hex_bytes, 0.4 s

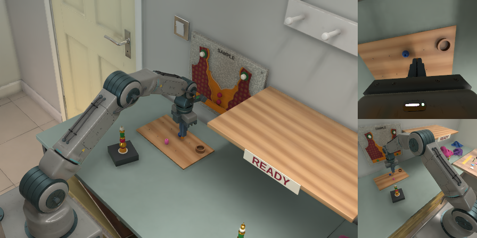R 68 1183 1397, 1 100 0, 59 -1 -81, 1. Base. Camera 2101, 3 62 78, 100 -4 0

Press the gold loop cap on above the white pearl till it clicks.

6417685ED80780247DFFF800800800
